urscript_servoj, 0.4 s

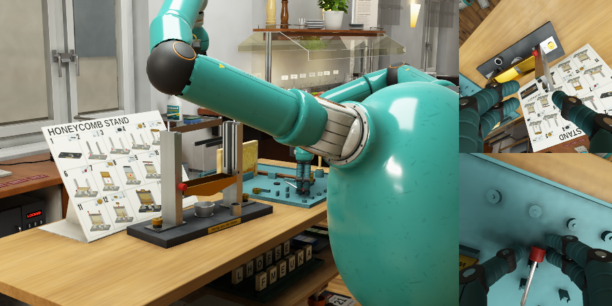R joints 103 60 -98 100 -81 70 111, 479 -189 24, -1 -2 -100, -61 79 -1, 23, tips 0 -20 146, 12 19 146, -12 20 147. L joints 113 97 -55 109 -63 106 110, 376 324 365, 26 -10 -96, 44 90 3, 38, tips 0 28 146, 12 -27 146, -12 -27 147. Torso joints 468. Base. Camera -729 1108 480, 76 -63 -19, -64 -77 0
servoj([1.8033, 1.0506, -1.7035, 1.7493, -1.4160, 1.2207, 1.9388]) # right
rq_move(209) # right
set_thumb([0.000, -0.020, 0.146]) # right
set_index([0.012, 0.019, 0.146]) # right
set_middle([-0.012, 0.020, 0.147]) # right
servoj([1.9691, 1.6983, -0.9670, 1.8984, -1.0926, 1.8451, 1.9193]) # left
rq_move(178) # left
set_thumb([0.000, 0.028, 0.146]) # left
set_index([0.012, -0.027, 0.146]) # left
set_middle([-0.012, -0.027, 0.147]) # left
set_torso([0.468])
set_base([0.000, 0.000, 0.0000])

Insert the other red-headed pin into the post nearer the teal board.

rq_move(239) # right
set_thumb([0.000, -0.012, 0.145]) # right
set_index([0.012, 0.012, 0.147]) # right
set_middle([-0.012, 0.013, 0.147]) # right
set_base([0.000, 0.000, -0.0001])
